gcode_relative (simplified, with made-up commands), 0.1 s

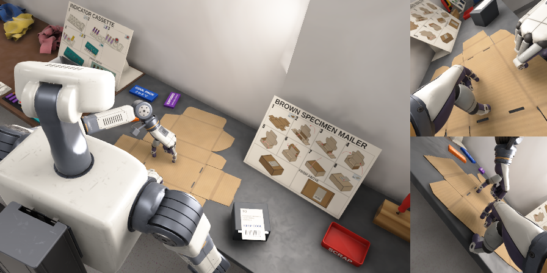R 367 28 4, 24 -4 -97, 96 17 23, 27, tips 16 19 106, 16 77 108, 6 44 74, -10 40 66, -22 39 59. L 519 47 17, -13 -2 -99, -10 100 0, 47, tips 17 -4 125, 15 -87 126, 6 -43 72, -10 -40 65, -21 -39 58. Base. Camera -289 -400 1134, 64 23 -73, 39 -92 6

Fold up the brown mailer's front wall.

T1 G91 G1 X1.3 Y-0.2 Z-2.5 A-0.7 B2.1 C0.0 S26.8
T1 M100 (thumb) 0.0 -1.3 0.1
T2 G91 G1 X0.0 Y0.0 Z0.0 A0.0 B0.0 C0.0 S52.5
